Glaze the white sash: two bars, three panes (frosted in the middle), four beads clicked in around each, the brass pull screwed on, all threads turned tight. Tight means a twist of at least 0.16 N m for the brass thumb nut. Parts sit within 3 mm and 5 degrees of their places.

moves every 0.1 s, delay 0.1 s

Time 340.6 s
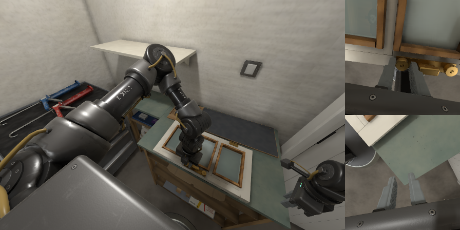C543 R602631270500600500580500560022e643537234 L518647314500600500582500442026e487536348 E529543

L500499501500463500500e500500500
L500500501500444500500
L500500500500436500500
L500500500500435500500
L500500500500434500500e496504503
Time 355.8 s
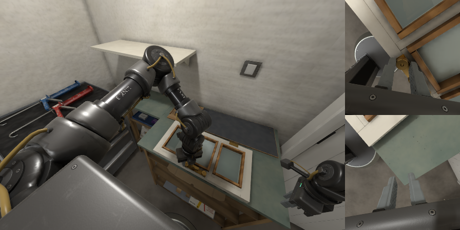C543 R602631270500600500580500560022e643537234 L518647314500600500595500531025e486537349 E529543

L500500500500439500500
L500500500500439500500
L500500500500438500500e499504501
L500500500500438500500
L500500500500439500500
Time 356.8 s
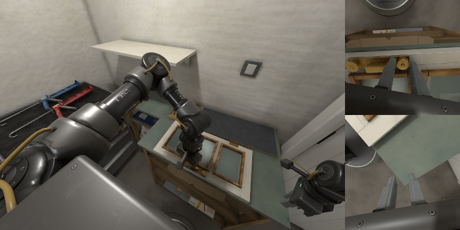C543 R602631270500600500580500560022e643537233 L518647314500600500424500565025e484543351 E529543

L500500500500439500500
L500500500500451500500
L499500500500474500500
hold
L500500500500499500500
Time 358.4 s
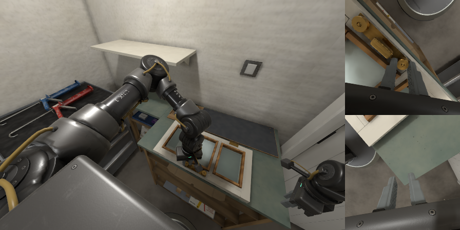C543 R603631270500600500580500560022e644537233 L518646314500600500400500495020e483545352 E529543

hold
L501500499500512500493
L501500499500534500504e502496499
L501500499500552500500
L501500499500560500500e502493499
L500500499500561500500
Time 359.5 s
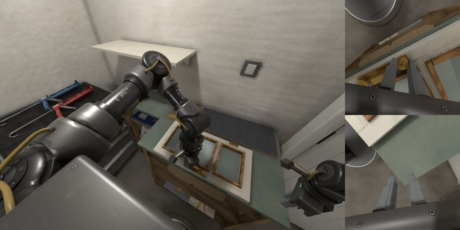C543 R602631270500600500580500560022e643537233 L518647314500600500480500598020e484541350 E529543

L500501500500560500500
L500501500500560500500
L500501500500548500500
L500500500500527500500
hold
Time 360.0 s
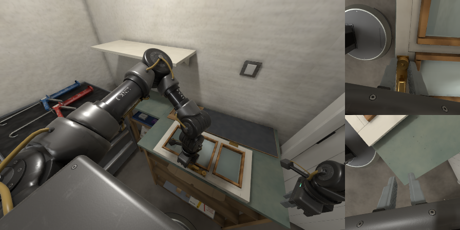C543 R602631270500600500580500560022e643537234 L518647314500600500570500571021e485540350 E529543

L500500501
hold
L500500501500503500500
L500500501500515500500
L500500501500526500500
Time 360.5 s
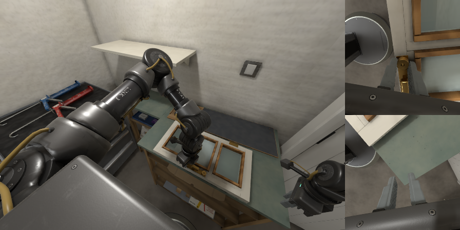C543 R602631270500600500580500560022e643537234 L518647314500600500577500564021e485539350 E529543

L500500500500522500500e505496496
hold
hold
hold
hold
L500500500500514500500
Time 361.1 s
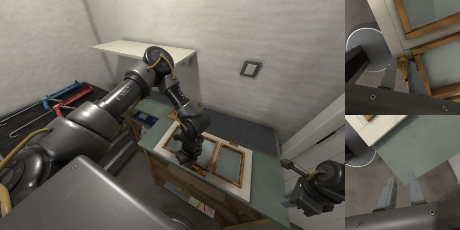C543 R602631270500600500580500560022e643537234 L518647314500600500590500544020e486538349 E529543

L500500500500526500500
L500500501500523500500
hold
hold
hold
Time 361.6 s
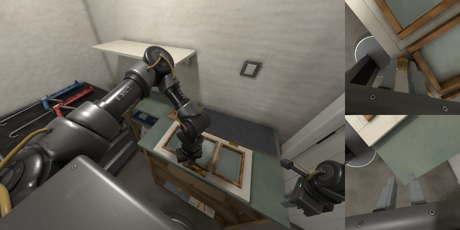C543 R602631270500600500580500560022e643537234 L518647314500600500598500520020e486538349 E529543

L501500500500515500500
L501500500500527500500
L501500500500524500500
hold
hold
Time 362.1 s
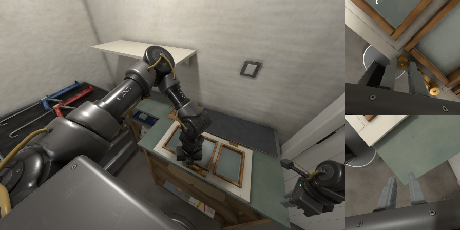C543 R603631270500600500580500560022e644537234 L518647314500600500600500496021e487537349 E529543

hold
L501500500500500500510
L501500500500500500505
hold
hold
L498493501500499500500
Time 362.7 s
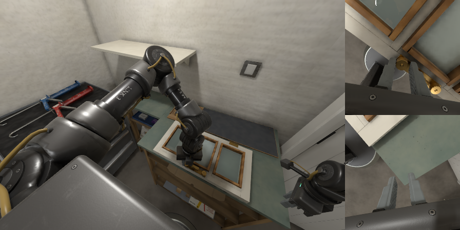C543 R602631270500600500580500560022e643537234 L518647314500600500600500494026e487537349 E529543

L495480503500497500500
L486469509500492500500
L473465517500484500500e461466506
L463465525500477500500e447466508
L459465528500474500500e440468506
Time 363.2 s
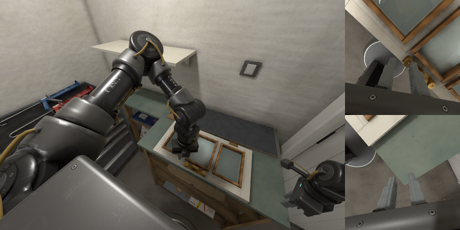C543 R602631270500600500580500560022e643537234 L511635319500600500600500509026e478528350 E529543

L458465528500474500500e436473504
L458465528500474500500e430484503
L459466527500474501500e431488499
L460467527500474501500e435487493
L465470524500477501500e445486489
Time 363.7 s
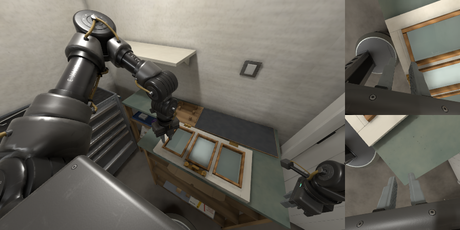C543 R602631270500600500580500560022e643537233 L491618333500600500586500551026e446517353 E529543

L473477519500483500500e459489489
L483486512500489500500
L493494505
hold
hold
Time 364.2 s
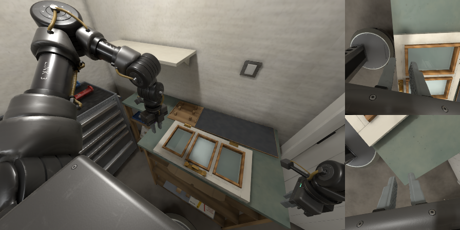C543 R603631270500600500580500560022e644537234 L481610340501600500572500569026e427512349 E529543

hold
hold
hold
hold
hold
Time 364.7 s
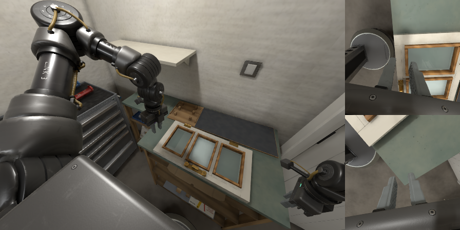C543 R603631270500600500580500560022e644537234 L481610340500600500573500569026e427512349 E529543

hold
hold
hold
hold
hold
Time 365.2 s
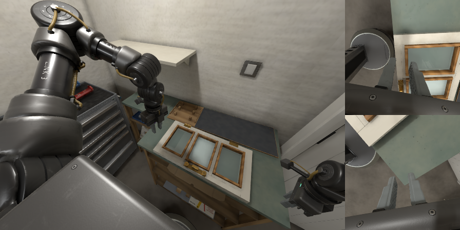C543 R602631270500600500580500560022e643537234 L481610340500600500573500569026e427512349 E529543

done
